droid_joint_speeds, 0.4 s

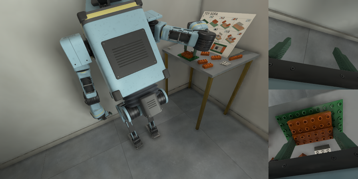R joints -43 25 78 125 77 -91 63, 54 -595 751, 0 0 -100, 100 -4 0, 94. L joints 29 8 -1 31 -72 20 -101, 291 286 236, 49 -22 -84, -8 -97 21, 110. Torso joints 295. Base. Camera -682 204 1251, 74 -23 -63, -43 -89 -18

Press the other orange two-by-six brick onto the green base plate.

[0.04, 0.00, -0.10, -0.04, -0.07, 0.06, -0.02, 0.23, -0.01, 0.00, -0.02, 0.03, -0.02, -0.02, 0.04, 0.00, 0.000, 0.000, 0.000, 0.000]
